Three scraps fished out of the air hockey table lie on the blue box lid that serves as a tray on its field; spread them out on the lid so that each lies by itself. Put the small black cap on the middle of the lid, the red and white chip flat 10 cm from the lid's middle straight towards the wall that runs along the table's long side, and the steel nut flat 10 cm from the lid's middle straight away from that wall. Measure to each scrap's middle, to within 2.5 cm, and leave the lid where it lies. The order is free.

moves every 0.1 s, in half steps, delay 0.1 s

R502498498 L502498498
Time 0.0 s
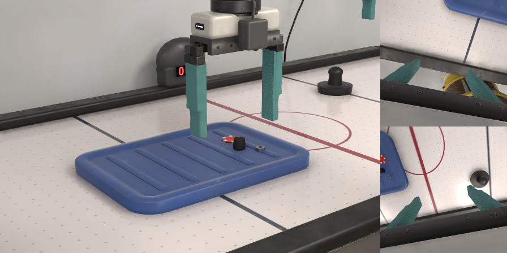C518 R601552566500600500583500556110e651448502 L516571451500600500583500556110e566439415

L504500510
L505502526502500502500
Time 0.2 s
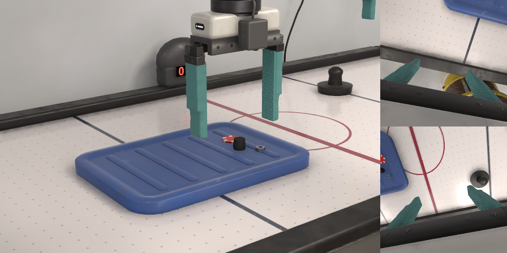C518 R601552566500600500583500556110e651448502 L516571451500600500583500556110e566439415

L508506548506500504500
L509510568508500504460
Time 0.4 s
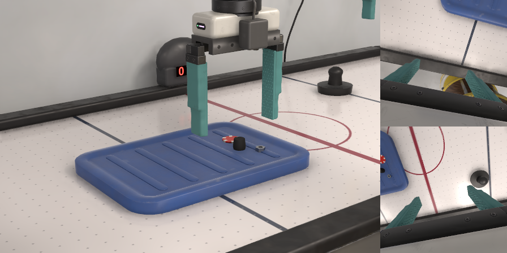C518 R601552566500600500583500556110e651448502 L516572457499600502583500556110e566440418

L510514583508500504460
L512516591508500506460
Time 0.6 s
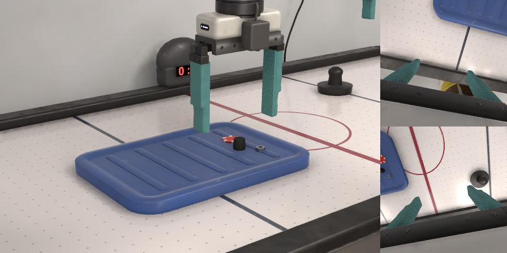C518 R601552566500600500583500556110e651448502 L517573463498600504583500556110e565441420

L514518595508500506500
L514520595508500504500
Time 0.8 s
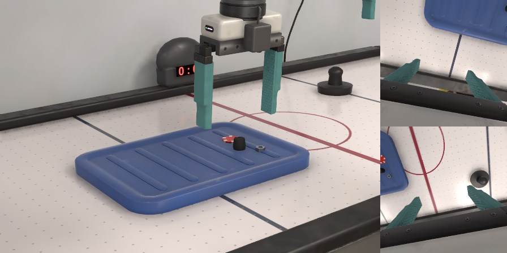C518 R601552566500600500583500556110e651448502 L518575474495600507583500556110e564442425

L512522595508500504500
L512524595510500506500
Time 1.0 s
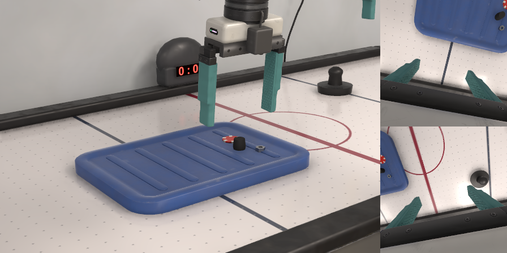C518 R601552566500600500583500556110e651448501 L520578485494599509583500556110e564445431

L512526593510500506500
L512526593508500506460
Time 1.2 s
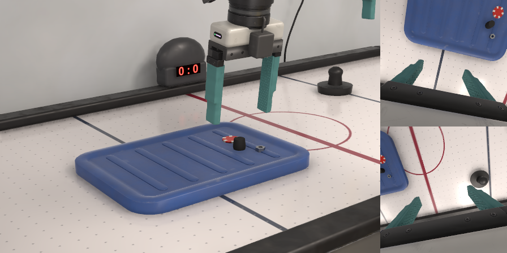C518 R601552566500600500583500556110e651448501 L521582498491599513583500556072e563450441

L512528593508500506471
L512530591510500506500
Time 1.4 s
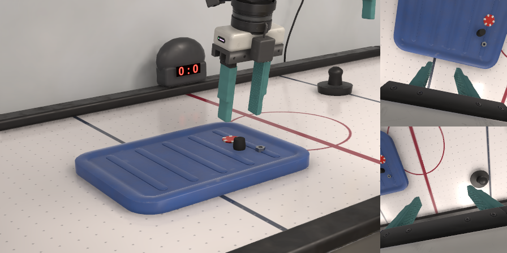C518 R601552566500600500583500556110e651448501 L522585509489598515583500556043e564453448

L510532591510500506500
L510534591508500504500
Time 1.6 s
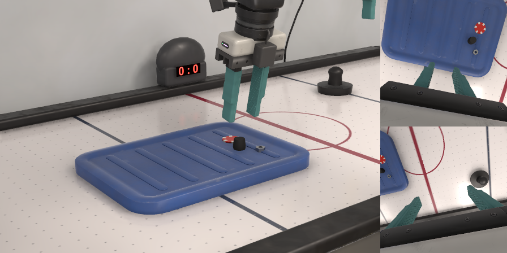C518 R601552566500600500583500556110e651448501 L523589519487597519583500556043e564458455

L512536589508500504500
L512538585510500506500
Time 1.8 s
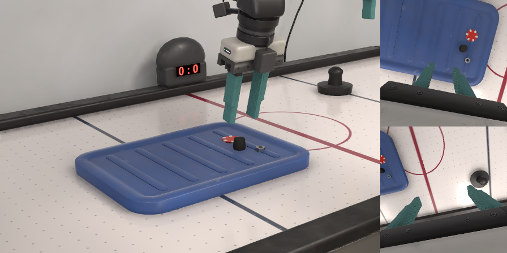C518 R601552566500600500583500556110e651448501 L524592527486597520583500556043e565461458

L509536574510500506500
L507532560510500506500
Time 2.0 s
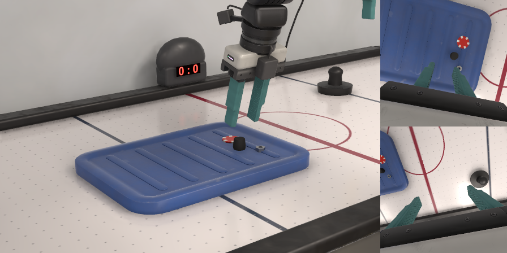C518 R601552566500600500583500556110e651448501 L525597536484596523583500556043e566466465

L506526544508500504500
L505518530506500504500
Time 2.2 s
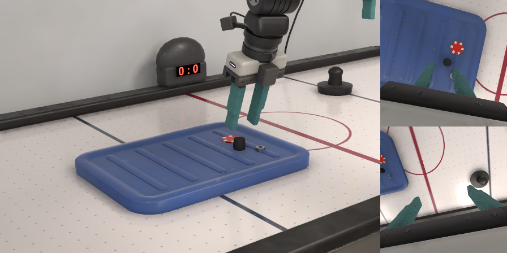C518 R601552566500600500583500556110e651448501 L526600543482595526583500556043e567471470

L501508514
hold
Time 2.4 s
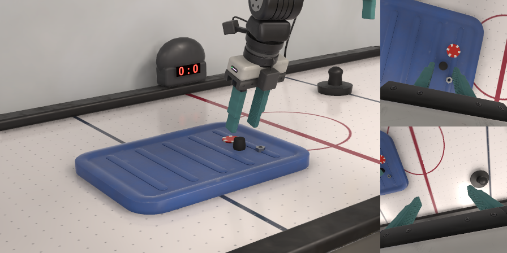C518 R601552566500600500583500556110e651448501 L526602545481594528583500556043e568473473

L500498498
hold
hold
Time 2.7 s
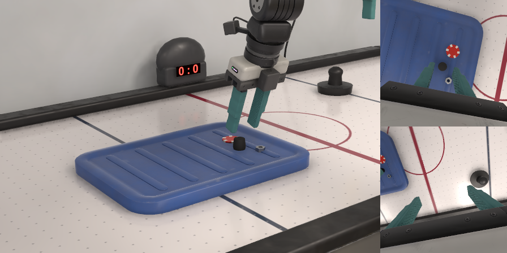C518 R601552566500600500583500556110e651448501 L526602546481594528583500556043e569474473

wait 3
L500496498
hold
hold
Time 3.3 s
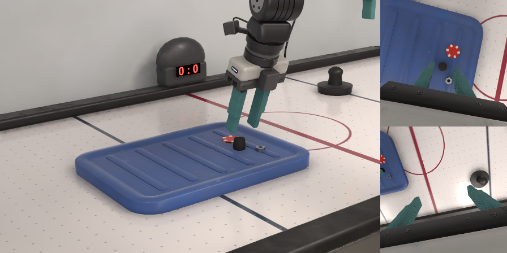C518 R601552566500600500583500556110e651448501 L526602546481594528583500556043e569473473

L502502498
L498514502
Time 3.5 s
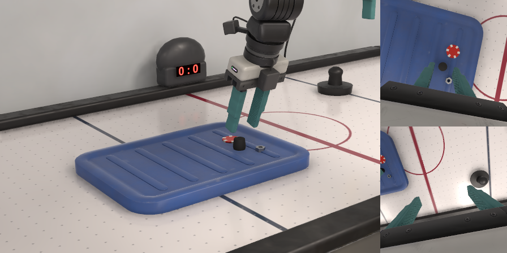C518 R601552566500600500583500556110e651448501 L526602546481594528583500556043e569473473

L496530504
L496536504
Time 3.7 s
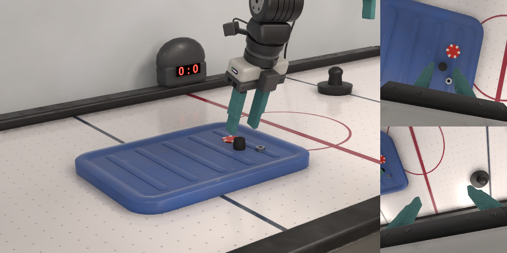C518 R601552566500600500583500556110e651448501 L526603546481594528583500556043e568475474

L496534504
L498526502
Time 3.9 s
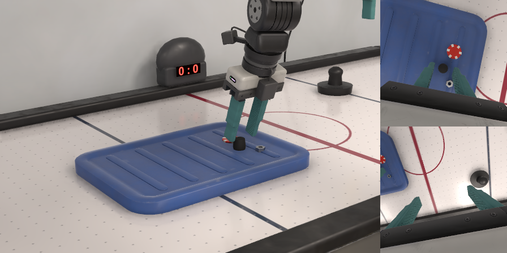C518 R601552566500600500583500556110e651448501 L525609547481594528583500556043e567480476

L500516500
L500508498
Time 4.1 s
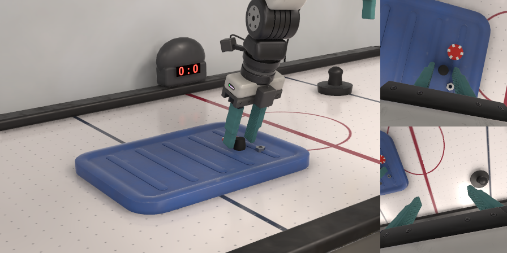C518 R601552566500600500583500556110e651448501 L525612547481594528583500556043e567481477

hold
hold
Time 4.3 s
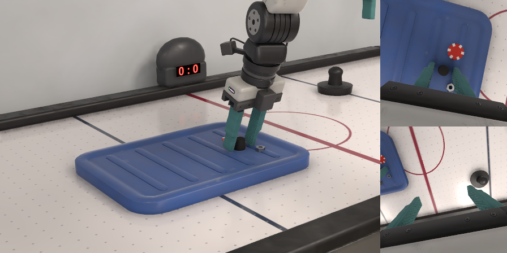C518 R601552566500600500583500556110e651448501 L525612547481594528583500556043e567482477

L500496500500500500476
hold
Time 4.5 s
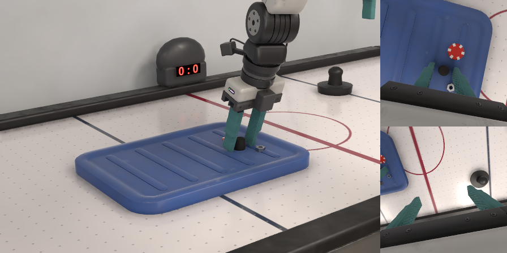C518 R601552566500600500583500556110e651448501 L525612547481594528583500556043e567482477

hold
hold
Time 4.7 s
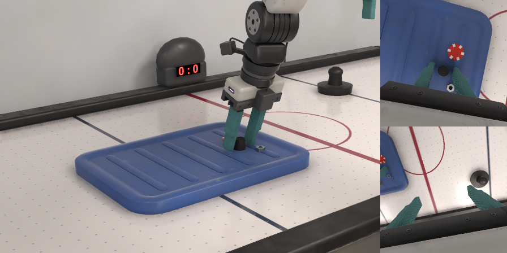C518 R601552566500600500583500556110e651448501 L525612547481594528583500556043e567482477

hold
hold
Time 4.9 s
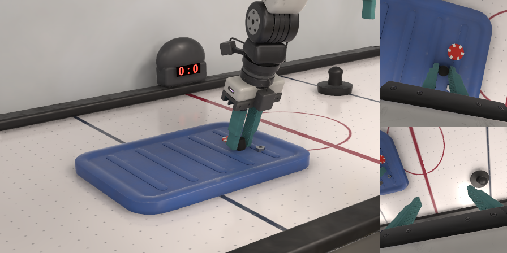C518 R601552566500600500583500556110e651448501 L525612547481594528583500556025e567482477

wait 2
L498484496
L490470492
L467466483
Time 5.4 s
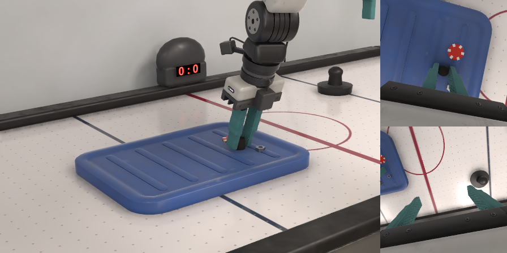C518 R601552566500600500583500556110e651448501 L525611547481594528583500556025e567481476

L445472474
L433482471
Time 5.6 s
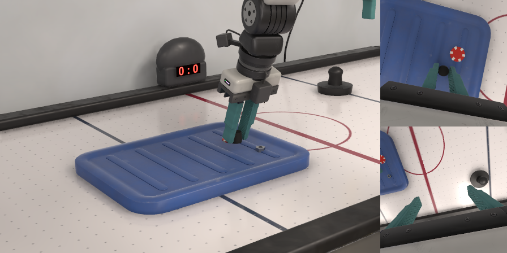C518 R601552566500600500583500556110e651448501 L521607545480594528583500556025e565479474

L433494471
L441506473
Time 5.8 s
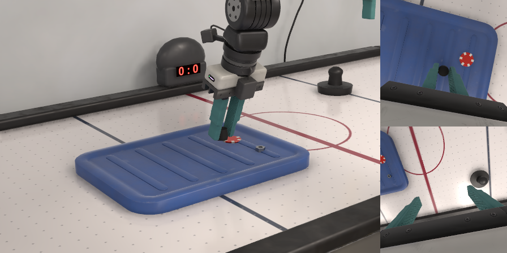C518 R601552566500600500583500556110e651448501 L514605542481594528583500556025e560478470

L451514476
L467522483
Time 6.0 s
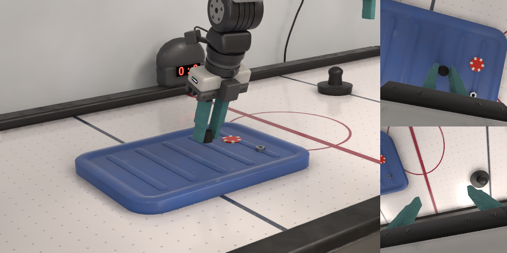C518 R601552566500600500583500556110e651448501 L507606540481594528583500556025e555480467

L478524489
L490520496
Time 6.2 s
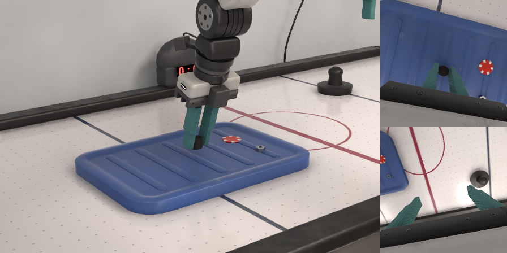C518 R601552566500600500583500556110e651448501 L502609537481594528583500556025e551484466

L498514498502500500515
L502506498
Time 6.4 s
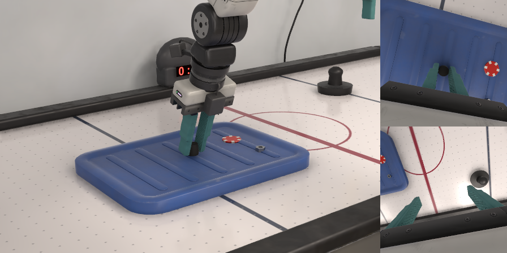C518 R601552566500600500583500556110e651448501 L501611537481594528583500556025e551485466

hold
hold
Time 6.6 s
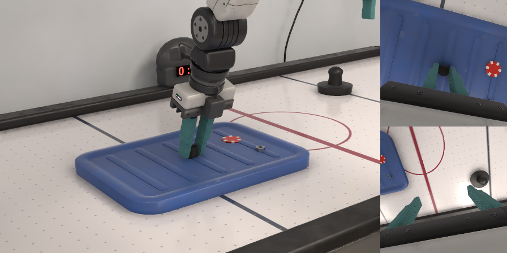C518 R601552566500600500583500556110e651448501 L501612537481594529583500556025e550486465

hold
hold
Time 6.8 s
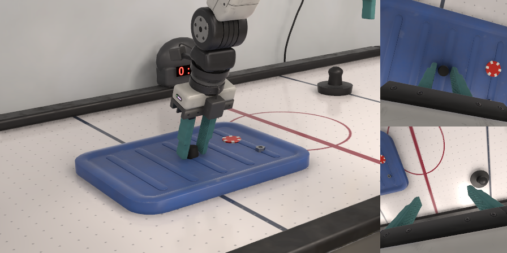C518 R601552566500600500583500556110e651448501 L501612537481594529583500556040e550486465

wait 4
L502498500
hold
hold
hold
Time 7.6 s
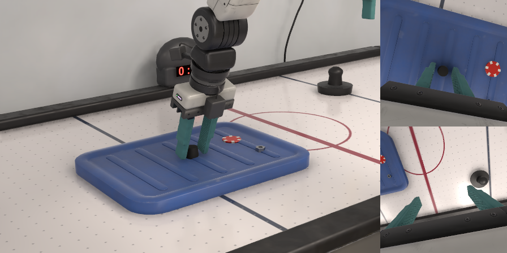C518 R601552566500600500583500556110e651448501 L501612537481594529583500556040e550486466

L502482498
L506466500
L524458503
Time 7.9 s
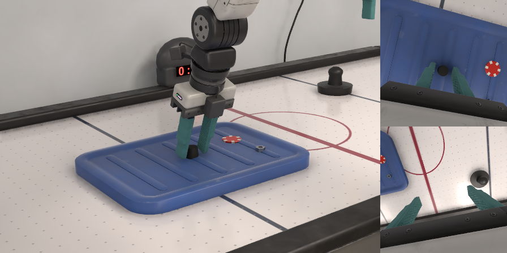C518 R601552566500600500583500556110e651448501 L501611537481594529583500556040e550485465

L546460504498500500496
L570470507
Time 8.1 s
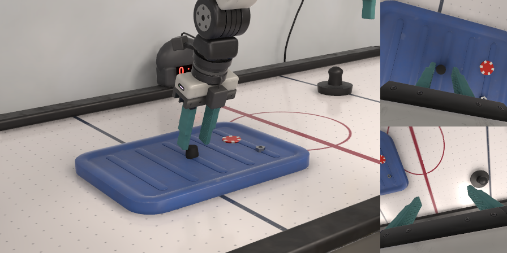C518 R601552566500600500583500556110e651448501 L503606538481594529583499556040e552481465

L588484512
L592496512
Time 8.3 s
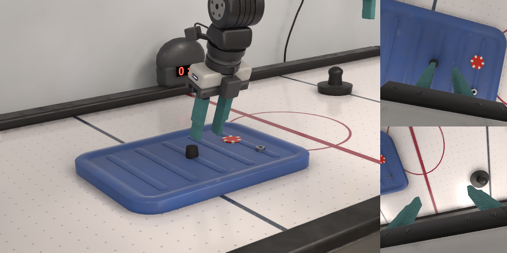C518 R601552566500600500583500556110e651448501 L513603539481594528583500556040e561474468

L586500510
L574504509
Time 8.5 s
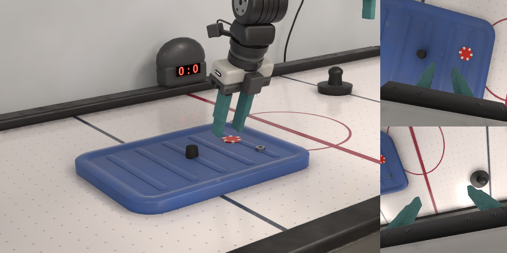C518 R601552566500600500583500556110e651448501 L521602540481594528583500556035e564473469

L560504507
L544504504
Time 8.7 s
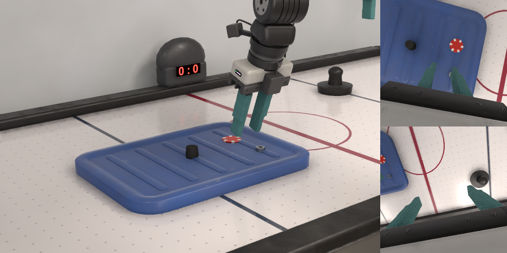C518 R601552566500600500583500556110e651448501 L531603542481594528583500556036e572471473

L528502503
hold
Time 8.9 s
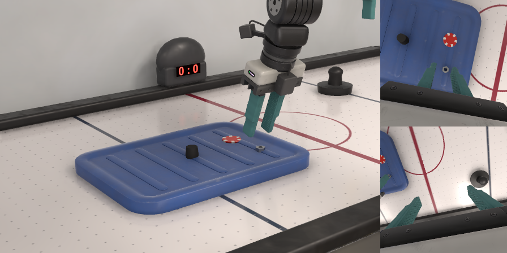C518 R601552566500600500583500556110e651448501 L534603542481594528583500556036e574470474

hold
L500498498
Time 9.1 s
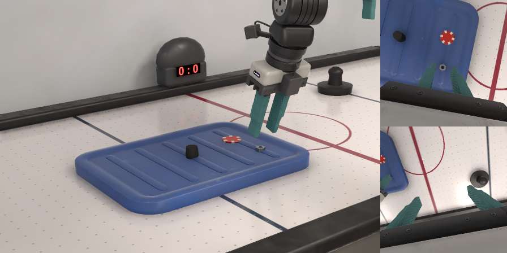C518 R601552566500600500583500556110e651448501 L536604542481594528583500556036e575470474

hold
L502500498
L498512504
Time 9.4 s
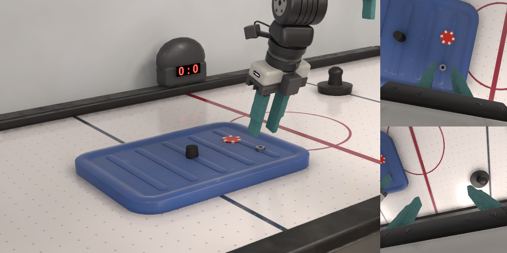C518 R601552566500600500583500556110e651448501 L536604542481594528583500556036e575470474

L494526508
L494532506
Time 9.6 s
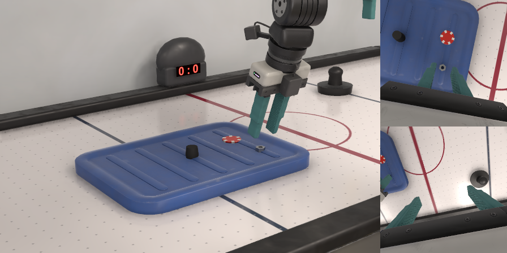C518 R601552566500600500583500556110e651448501 L536605543481594528583500556036e575471475

L496528504
L500522502
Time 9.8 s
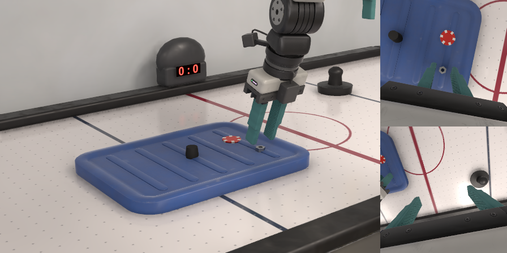C518 R601552566500600500583500556110e651448501 L535609544481594528583500556036e574475477

L500514502
hold
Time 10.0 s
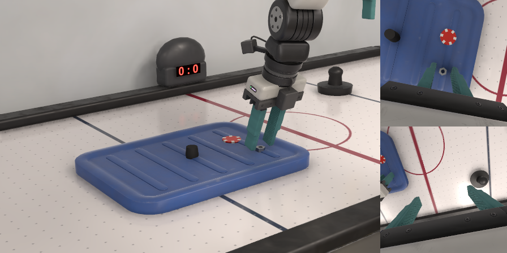C518 R601552566500600500583500556110e651448501 L535612544481594528583500556036e573477478

hold
L500498498502500500476
